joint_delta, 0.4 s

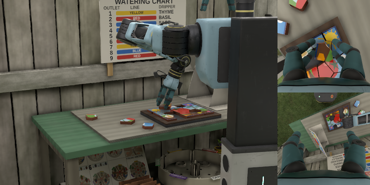R joints 147 6 -119 60 148 -104 -43, 442 -37 504, 0 0 -100, 0 100 0, 112, tips 19 -66 131, 19 66 131, -19 66 131, -19 -66 131. L joints 96 34 -119 103 -103 84 63, 459 206 79, 7 38 -92, 99 -15 2, 40, tips 19 28 131, 19 -28 131, -19 -31 132, -19 31 132. Torso joints 736. Base. Camera -1264 549 545, 96 -13 -23, -14 -99 -1

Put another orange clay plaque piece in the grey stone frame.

R500499500498500499500500 L453465550530624563897499t500500500i500500500m500511498r500489498 B500500500
